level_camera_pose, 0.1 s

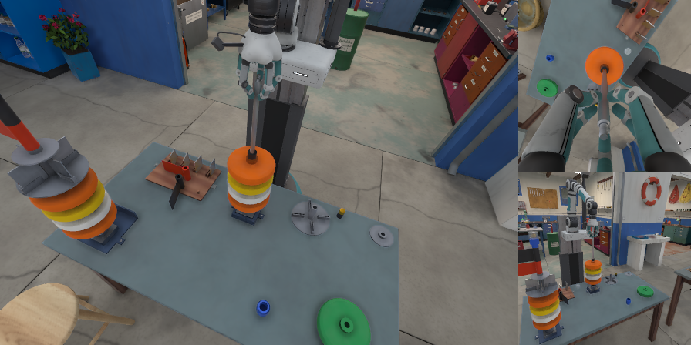R 21 331 592, 0 100 0, 69 0 72, 24, tips 0 -20 146, 19 -6 146, 12 16 146, -12 17 146, -20 -6 146. Base. Camera 913, 6 74 67, 100 -8 0
R505583398500600500569500572024t500500500i500500500m500500500r500500500l500500500 B500500500

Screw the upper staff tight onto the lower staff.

R505583398500600500542500591011t500505500i494502500m497496500r506492500l509503500
